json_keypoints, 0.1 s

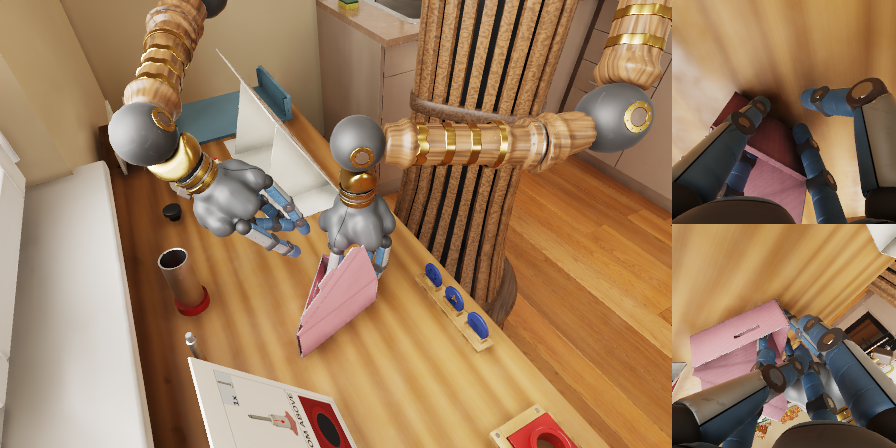R 654 -190 136, -37 40 -84, -57 62 54, 0, tips 0 25 163, 32 5 189, -1 34 190, -32 4 190. L 596 -73 35, 1 0 -100, -99 16 -2, 66, tips 0 38 178, 27 -9 189, 0 -47 179, -32 -2 189. Base. Camera 1064 135 646, -64 -34 -69, -44 90 -4
{"right": {"points": [699.0, -237.3, 237.1, 660.2, -195.7, 130.9, 648.8, -183.4, 141.8], "thumb": [0.0, 25.1, 163.0], "index": [32.1, 5.1, 189.5], "middle": [-1.4, 34.2, 190.1], "ring": [-32.3, 3.6, 189.7]}, "left": {"points": [593.9, -72.7, 154.6, 553.3, -66.3, 34.0, 637.9, -80.3, 35.3], "thumb": [0.0, 38.3, 177.9], "index": [26.8, -9.4, 188.6], "middle": [0.2, -47.0, 179.3], "ring": [-31.8, -2.4, 189.3]}, "base": [0.0, 0.0, 0.000]}

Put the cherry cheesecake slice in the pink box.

{"right": {"points": [692.6, -248.6, 237.2, 654.1, -207.4, 130.8, 642.5, -195.2, 141.5], "thumb": [0.0, 28.4, 160.3], "index": [32.4, 5.3, 189.3], "middle": [-1.8, 31.5, 189.7], "ring": [-31.5, 3.8, 189.4]}, "left": {"points": [593.7, -72.5, 161.7, 551.5, -65.8, 41.0, 639.3, -80.4, 42.4], "thumb": [0.0, 41.8, 178.7], "index": [26.7, -9.5, 188.6], "middle": [0.3, -47.1, 179.3], "ring": [-32.0, -2.2, 189.5]}}
